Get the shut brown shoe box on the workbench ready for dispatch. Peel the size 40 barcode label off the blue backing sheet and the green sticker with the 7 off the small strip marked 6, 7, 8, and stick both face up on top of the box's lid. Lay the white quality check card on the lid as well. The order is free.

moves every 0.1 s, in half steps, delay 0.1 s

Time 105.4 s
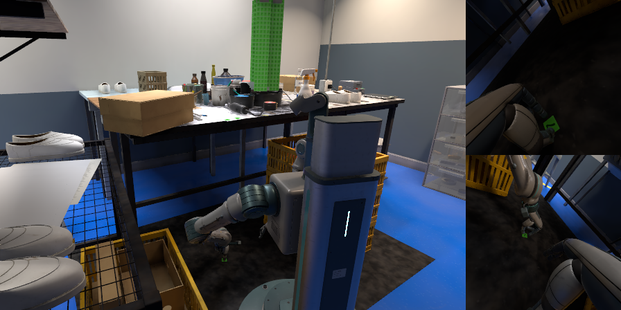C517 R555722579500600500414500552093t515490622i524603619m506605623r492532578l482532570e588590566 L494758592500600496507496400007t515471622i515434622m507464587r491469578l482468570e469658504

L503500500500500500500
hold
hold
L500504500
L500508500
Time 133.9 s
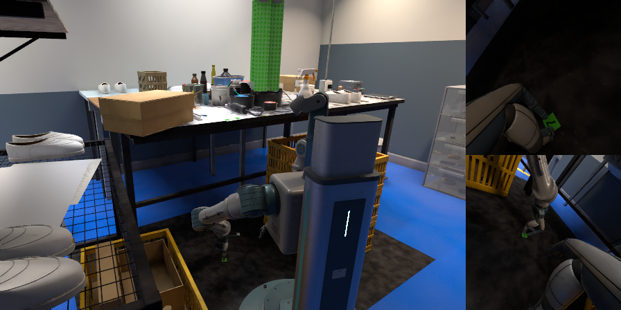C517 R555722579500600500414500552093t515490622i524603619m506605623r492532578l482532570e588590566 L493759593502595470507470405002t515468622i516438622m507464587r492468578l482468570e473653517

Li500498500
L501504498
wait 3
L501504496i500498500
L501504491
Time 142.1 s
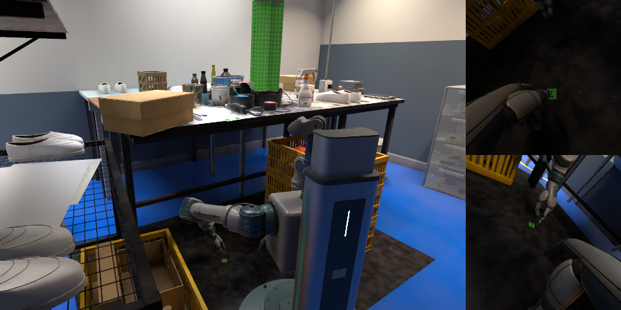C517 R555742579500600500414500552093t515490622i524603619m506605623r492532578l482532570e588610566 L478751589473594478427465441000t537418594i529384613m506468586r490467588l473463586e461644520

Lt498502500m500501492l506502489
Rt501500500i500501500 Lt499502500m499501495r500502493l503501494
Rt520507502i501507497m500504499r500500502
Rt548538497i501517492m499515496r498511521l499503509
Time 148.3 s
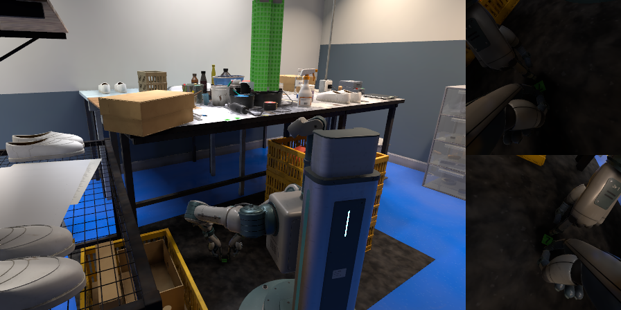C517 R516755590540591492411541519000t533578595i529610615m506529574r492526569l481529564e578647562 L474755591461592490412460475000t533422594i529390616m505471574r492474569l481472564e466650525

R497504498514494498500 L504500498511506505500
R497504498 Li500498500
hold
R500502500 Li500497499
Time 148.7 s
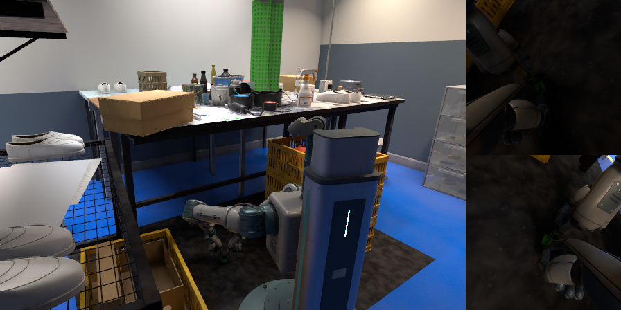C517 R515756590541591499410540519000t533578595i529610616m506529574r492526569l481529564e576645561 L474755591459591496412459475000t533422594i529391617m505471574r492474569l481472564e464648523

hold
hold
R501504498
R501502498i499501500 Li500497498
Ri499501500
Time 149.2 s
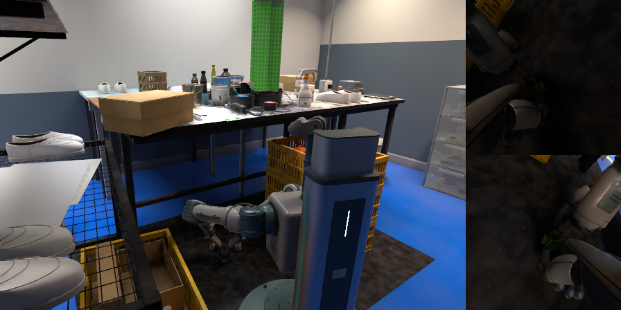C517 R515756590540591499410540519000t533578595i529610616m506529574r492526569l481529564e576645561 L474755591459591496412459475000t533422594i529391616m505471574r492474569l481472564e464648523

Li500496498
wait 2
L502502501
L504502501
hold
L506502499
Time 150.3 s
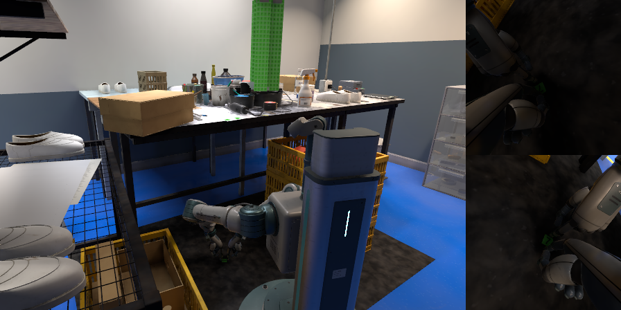C517 R515756590540591499410540519000t533578595i529610616m506529574r492526569l481529564e576645561 L475755591459591496412459475000t533422594i528392617m505471574r492474569l481472564e464648523

Ri500501499 L507500500i501494497
L507500500
L509502501i502492496
R500502500 Li502491496
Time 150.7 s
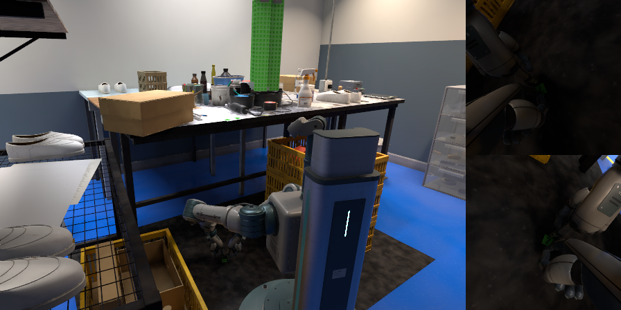C517 R515756590540591499410540519000t533578595i529610615m506529574r492526569l481529564e576645561 L476755591458591496412459475000t533422594i528394617m505471574r492474569l481472564e464648524

Ri500500501 Li503489495
Ri500501500 Li503488495
Li503487494
Ri500500499 Li503487494
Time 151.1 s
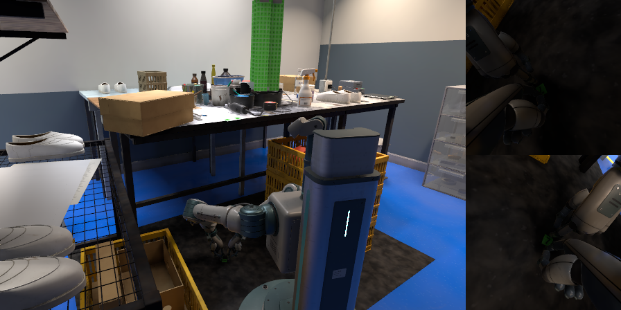C517 R515756590540591499410540519000t533578595i529610616m506529574r492526569l481529564e576645561 L477755591459591496412459475000t533422594i529391616m505471574r492474569l481472564e465648524

Ri500501499 Li501493496
L500500500i501495497
Ri499500500 Li500496498
Ri500501500 Li500498499
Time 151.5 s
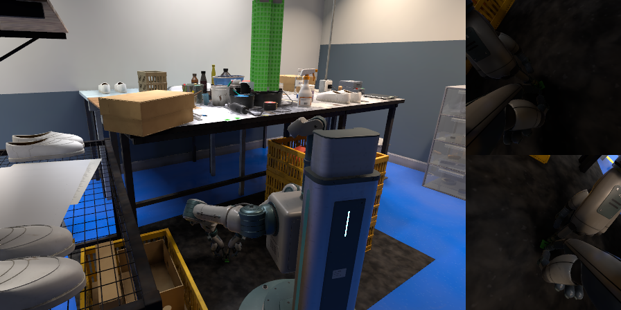C517 R515756590540591499410540519000t533578595i529610615m506529574r492526569l481529564e576645561 L477755591459591496412459475000t533422594i531383612m505471574r492474569l481472564e465648524

R500500500
R503498500i500501500 Li500499500
R503496500e505500506 Li499500501
R504496501e509500509 Li499501501
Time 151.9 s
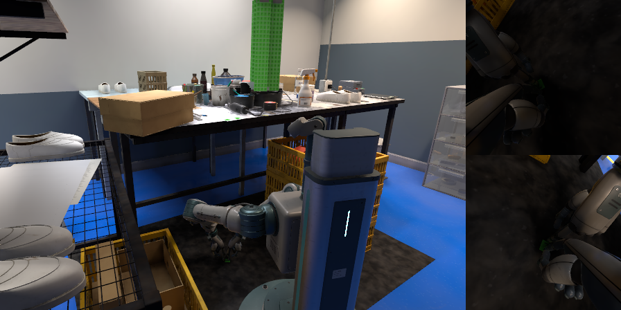C517 R515756590541591499410540519000t533578595i529611615m506529574r492526569l481529564e577645561 L477755591459591496412459475000t533422594i530383613m505471574r492474569l481472564e465648524

R513498502e512492511 Li499502501
R519498501e512488514 Li499503501
R517500500i500499500e514492512 Li499503502
R510502500e507500507 Li499504502
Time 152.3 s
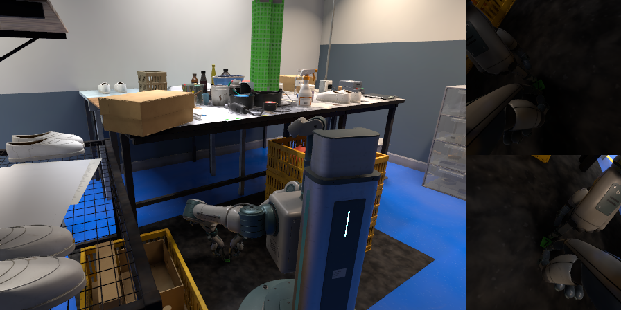C517 R519755590541591499410540519000t533578595i529611615m506529574r492526569l481529564e579643564 L477755591459591496412459475000t533422594i529386614m505471574r492474569l481472564e465648524

R504502501e505502503 Li499504502
Li499505502
hold
Li500502501
Li500502501
R498500499 L500500500
R496500499 L500498500i500502500
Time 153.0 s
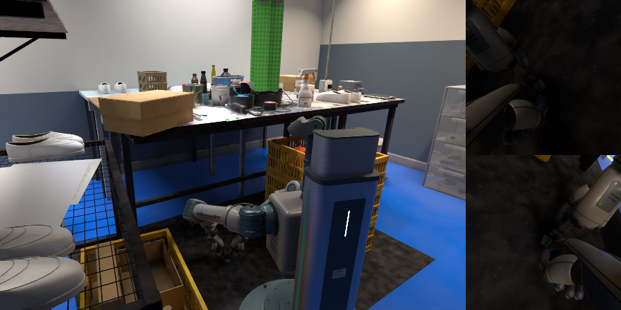C517 R519755590541591499410540519000t533578595i529610615m506529574r492526569l481529564e580643564 L477755591459591496412459475000t533422594i529389616m505471574r492474569l481472564e465648524

R496500499e508508503 L502498501i500502500
R496500499 L504498501i500500499
R497502500 L507500500i500499500
L507500500i500498500
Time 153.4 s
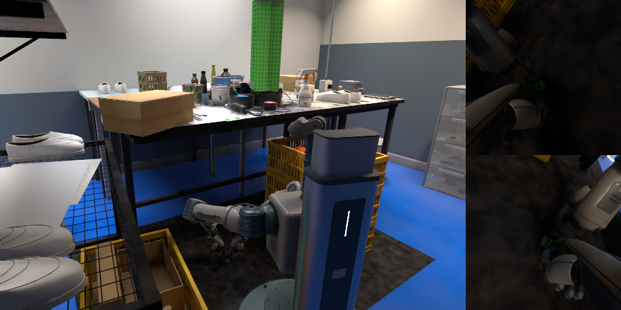C517 R518756590541591499411540519000t533578595i529610615m506529574r492526569l481529564e581645564 L478755591459591496412459475000t533422594i529391616m505471574r492474569l481472564e465647524

R497502500
L500502500
Re506504502
hold
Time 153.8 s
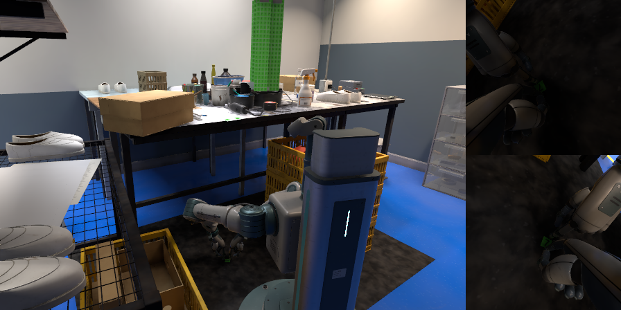C517 R518756590541591499410540519000t533578595i529610615m506529574r492526569l481529564e581645564 L478755591459591496412459475000t533422594i529389616m505471574r492474569l481472564e465647524

hold
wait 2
R500502500
hold
L500502500
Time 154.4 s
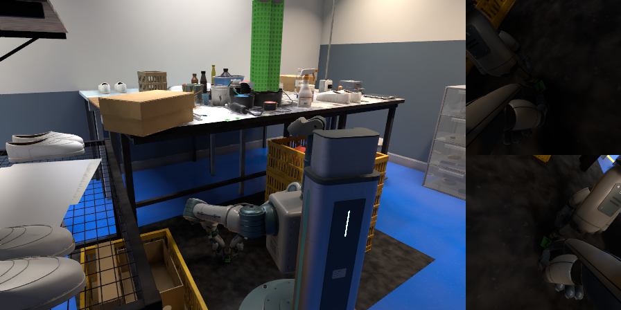C517 R518756590541591499410540519000t533578595i529610615m506529574r492526569l481529564e581646564 L478755591459591496412459475000t533422594i529390616m505471574r492474569l481472564e465647524

Ri500499501
Li500499499
R500502500i500500501
Ri500501500
Li501500500
hold
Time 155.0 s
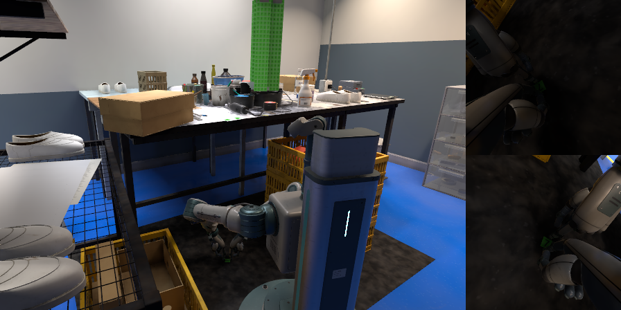C517 R518756590540591499410540519000t533578595i529609617m506529574r492526569l481529564e581646564 L478755591459591496412459475000t533422594i529389615m505471574r492474569l481472564e465648524

Ri500502499
Ri500502498
hold
Ri500501499
Ri500502499 L503502500
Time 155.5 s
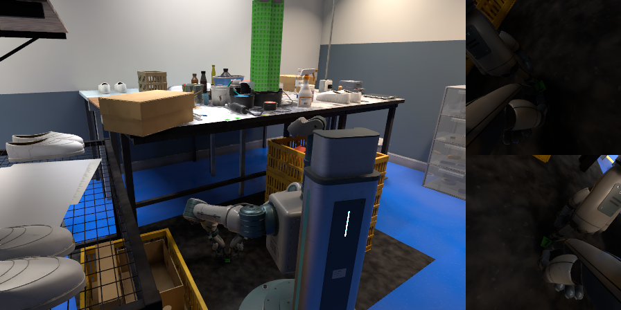C517 R518756590541591499410540519000t533578595i529610615m506529574r492526569l481529564e581646564 L478755591459591496412459475000t533422594i529390616m505471574r492474569l481472564e465648524

Ri500501500
L503502500
L503502500
Ri500502499
L503502500
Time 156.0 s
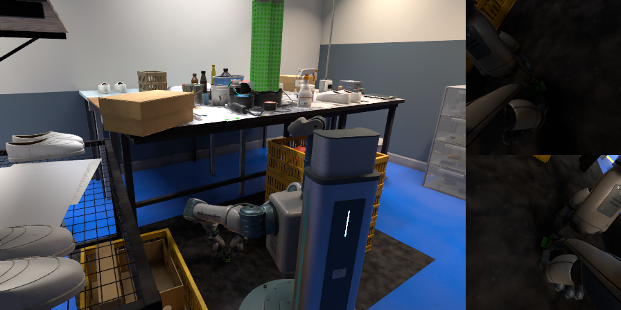C517 R518756590541591499410540519000t533578595i529610616m506529574r492526569l481529564e581646564 L479755591459591496412459475000t533422594i529391616m505471574r492474569l481472564e465648524

Li500498499
L503502500
Li500497499
hold
Li501496498
hold
Li501496498
hold
Ri501502500
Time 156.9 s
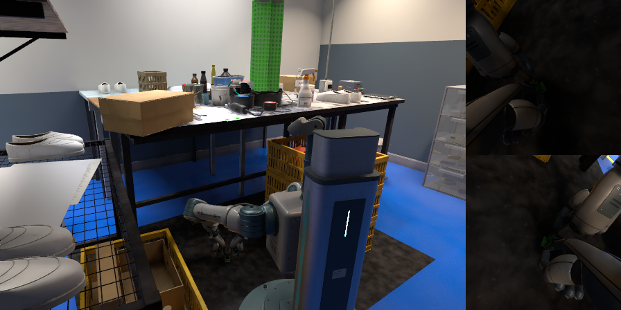C517 R518756590541591499410540519000t533578595i529610616m506529574r492526569l481529564e581646564 L479755591459591496412459475000t533422594i529391616m505471574r492474569l481472564e465648524

hold
Ri501502499 Li501496498
Ri500499500 L500500500
R501502498
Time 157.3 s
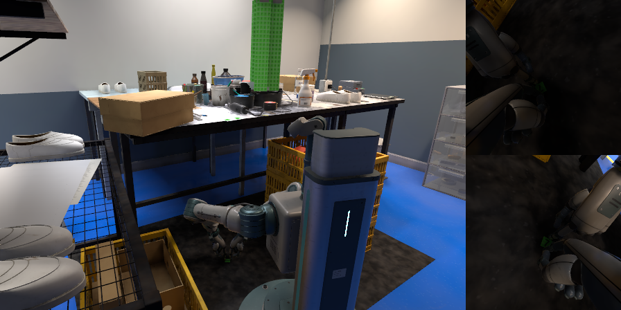C517 R518756590540591499410540519000t533578595i529610616m506529574r492526569l481529564e581646564 L479755591459591496412459475000t533422594i529390616m505471574r492474569l481472564e465647524

Ri500503498 L502498501
hold
L502496501i500497499
Li499502501
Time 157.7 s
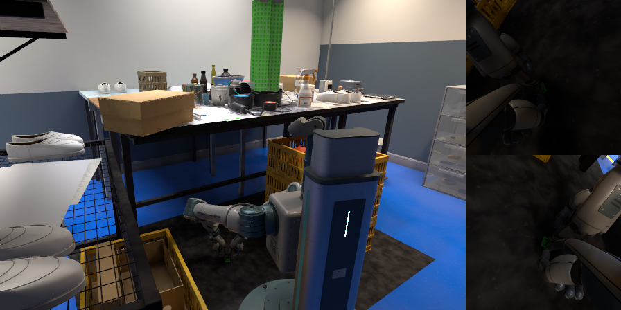C517 R518756590541591499410540519000t533578595i529611615m506529574r492526569l481529564e581646565 L480755591459591496412459475000t533422594i530387614m505471574r492474569l481472564e465647525

Ri501501500 L498496499
L500496500
L500494500
R500502500
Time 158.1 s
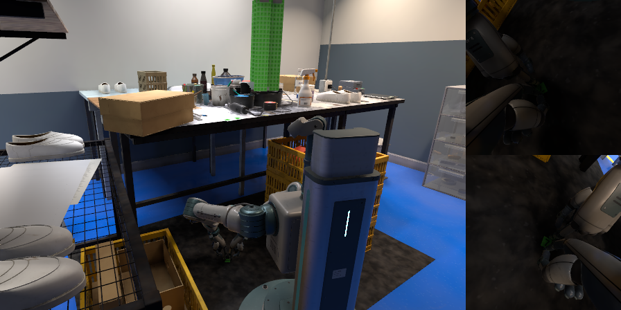C517 R518756590541591499410540519000t533578595i529611615m506529574r492526569l481529564e581646565 L480754591459591496412459475000t533422594i529389615m505471574r492474569l481472564e465647524

hold
hold
R501500498 L497500500
R501498498i500501499 L493500500
R503496500 L487498498
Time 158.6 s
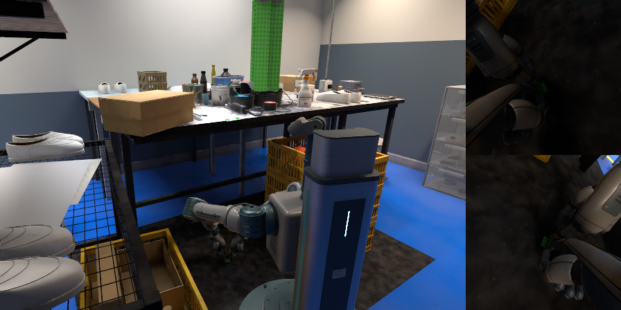C517 R518756590541591499410540519000t533578595i529611615m506529574r492526569l481529564e581645565 L479753591459591496412459475000t533422594i529389615m505471574r492474569l481472564e464646524

R504494501 L484496498
R505494503i500499501
L497500500
R500500500
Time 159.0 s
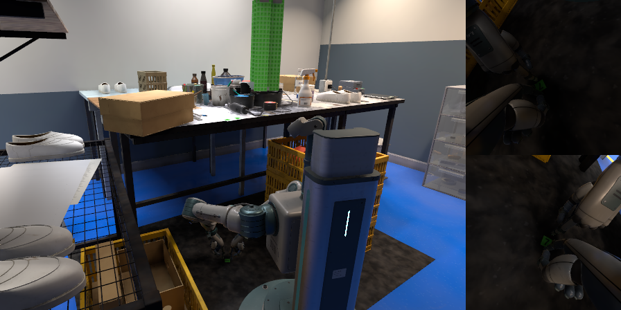C517 R519755590541591499410540519000t533578595i529611615m506529574r492526569l481529564e582644565 L477753591459591496412459475000t533422594i529389615m505471574r492474569l481472564e464646523

hold
L500498500
R500490500e500492500 L500490500e498492499
R500474500e500476500 L500474500e498476499
R499458502e500460500 L500460500e498460499
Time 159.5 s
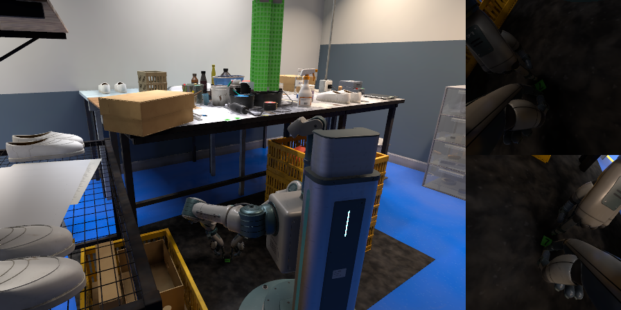C517 R519753590541591499411540519000t533578595i529610616m506529574r492526569l481529564e582641565 L477751591459591496412459475000t533422594i529389615m505471574r492474569l481472564e464644523

R500450500e500450503 L499450502e497454498
R501456498e502456501 L500456500e497460498
R500460500e500462500 L500462500e498460499
R500468500e498468499 L498468499e500464500
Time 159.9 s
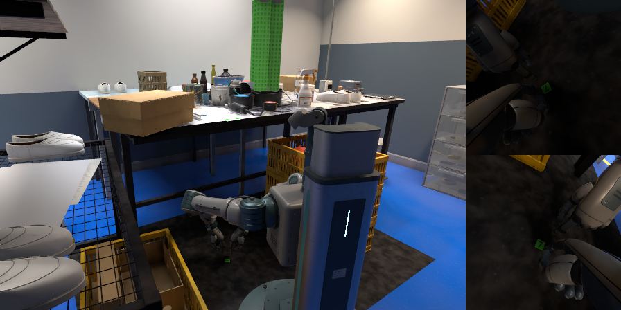C517 R519743590541591499410540519000t533578595i529610616m506529574r492526569l481529564e582631566 L477741591459591496412459475000t533422594i529389615m505471574r492474569l481472564e463634523

R500470500e498470499 L500470500e500468500
R500476500e500476497 L500476500e502472501
Re500490497 Le503484502
hold
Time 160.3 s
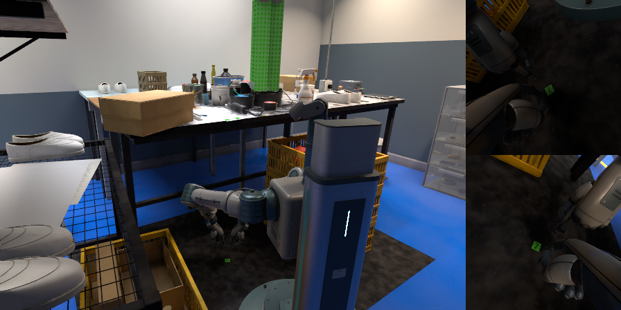C517 R519737590541591499410540519000t533578595i529610616m506529574r492526569l481529564e582627565 L477735591459591496412459475000t533422594i529389615m505471574r492474569l481472564e464629523

hold
R500498500
hold
hold
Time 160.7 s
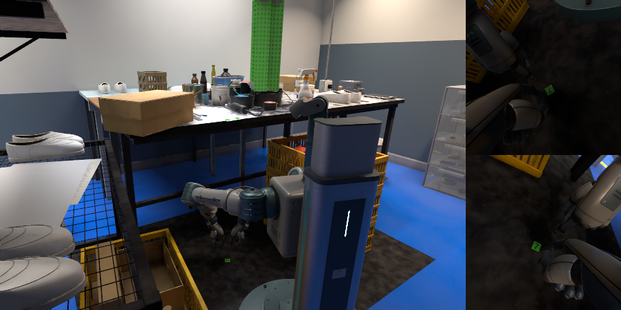C517 R519738590541591499410540519000t533578595i529610616m506529574r492526569l481529564e582627565 L477736591459591496412459475000t533422594i529389615m505471574r492474569l481472564e464629523

Re513514506
Re522524511
R500500500500500500500e527524510
Re526526508
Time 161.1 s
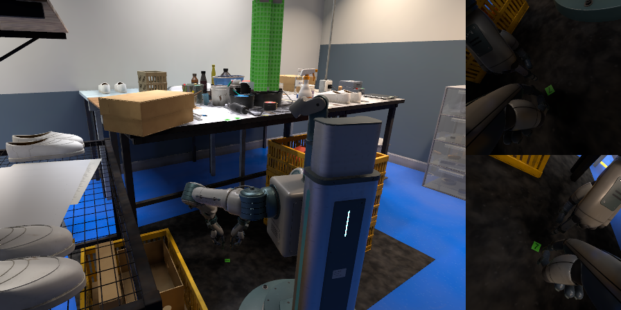C517 R518737590541591499410540519000t533578595i529610616m506529574r492526569l481529564e586630567 L477735591459591496412459475000t533422594i529389615m505471574r492474569l481472564e464629524

R500502500e521526505 L500498500
R503508500501504506500e520516507
R502514497502510511500
R503524492502516518500
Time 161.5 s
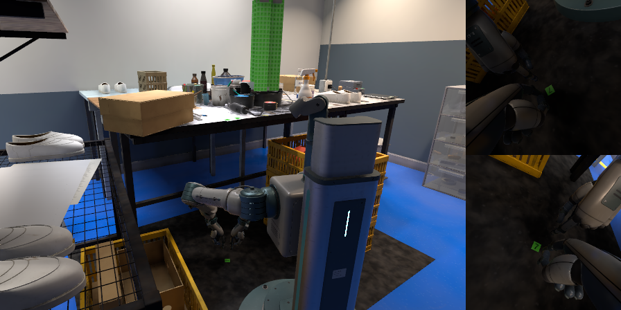C517 R519739590538592499410538521000t533578595i529610616m506529574r492526569l481529564e590634568 L477735591459591496412459475000t533422594i529389615m505471574r492474569l481472564e464628523

R506534492502520526500
R507538490504522530500
R506536487503522527500e508496503
R506530487501518523500e515514503
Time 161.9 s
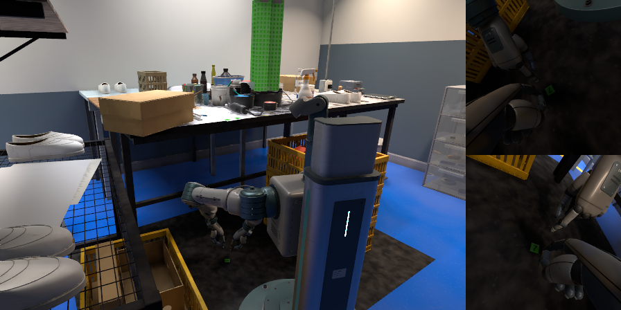C517 R519746588521598497409520535000t533578595i529610616m506529574r492526569l481529564e592633570 L477735591459591496412459475000t533422594i529389615m505471574r492474569l481472564e464629523

R504524491500514517500e522524503
R502512494500508510500e518518503
hold
hold
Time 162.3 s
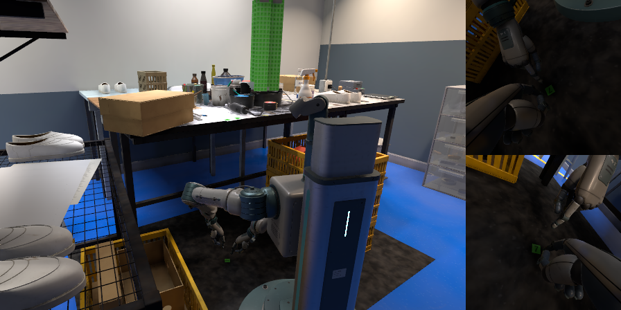C517 R519750586510599495411511543000t533578595i529610616m506529574r492526569l481529564e596636570 L477735591459591496412459475000t533422594i529389615m505471574r492474569l481472564e464628523

hold
hold
Re485488497
Re470478494
Re464476492
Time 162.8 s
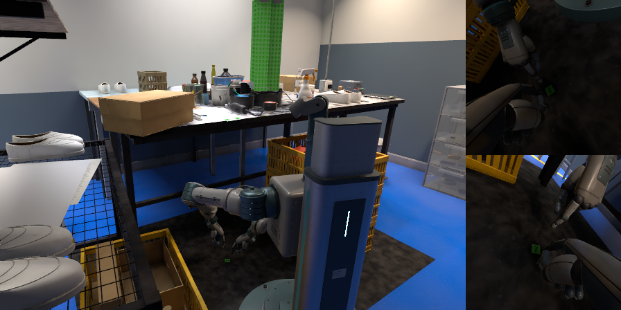C517 R519750586510599495411511543000t533578595i529610616m506529574r492526569l481529564e593634570 L477735591459591496412459475000t533422594i529389615m505471574r492474569l481472564e464628523

Re470476491
R500500500e473482490
Re477488491
hold
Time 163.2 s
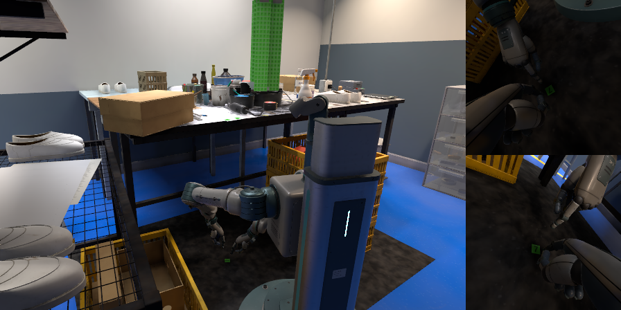C517 R519750586509599495411511543000t533578595i529610616m506529574r492526569l481529564e588631568 L477735591459591496412459475000t533422594i529389615m505471574r492474569l481472564e464628523

hold
hold
hold
Re509506504
Re519514508
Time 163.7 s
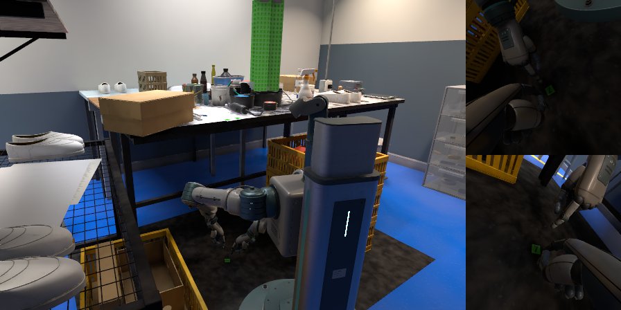C517 R519750586510599495411511543000t533578595i529610616m506529574r492526569l481529564e586630567 L477735591459591496412459475000t533422594i529389615m505471574r492474569l481472564e464628523

Re529520511
Re536526511
Re539530511
Re541534507
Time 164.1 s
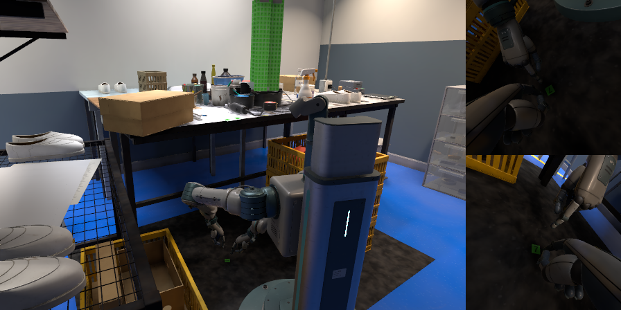C517 R519750586510599495411511543000t533578595i529610616m506529574r492526569l481529564e594635570 L477735591459591496412459475000t533422594i529389615m505471574r492474569l481472564e464629523

Re542538503
Re543542498
Re543548494
Re539548491
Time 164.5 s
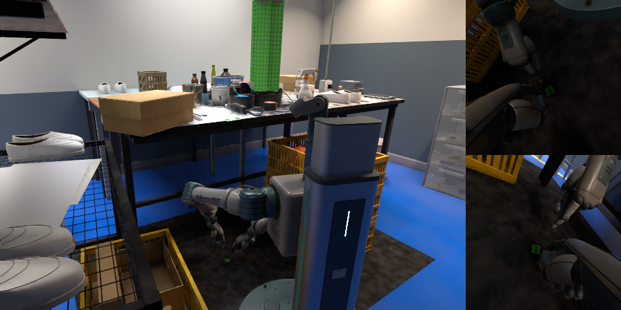C517 R519750586510599495410511543000t533578595i529610616m506529574r492526569l481529564e603644570 L477735591459591496412459475000t533422594i529389615m505471574r492474569l481472564e464628523

Re535548485
Re534552480
R502502501e530552475
Re525550471
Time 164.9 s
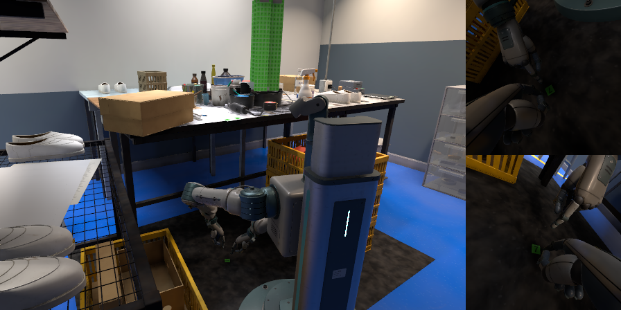C517 R519750586510599495410511543000t533578595i529610616m506529574r492526569l481529564e609652567 L477735591459591496412459475000t533422594i529389615m505471574r492474569l481472564e464629523

Re520550468
Re517548463
R500500500e512548459
Re507544456
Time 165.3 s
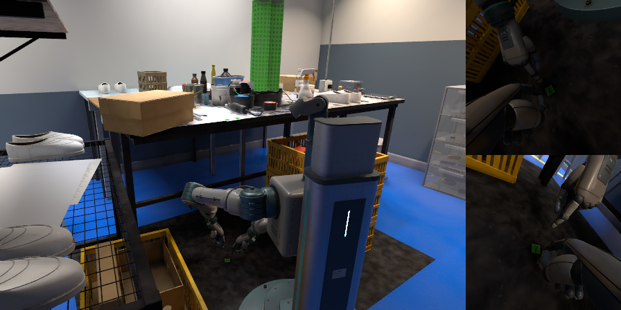C517 R519750586510599495410511543000t533578595i529610616m506529574r492526569l481529564e614663560 L477735591459591496412459475000t533422594i529389615m505471574r492474569l481472564e464628523

R500502500e502542455
R500510497503502502500e502534462
R498522496506506509500e505524472
R495536494510512517500e506522470
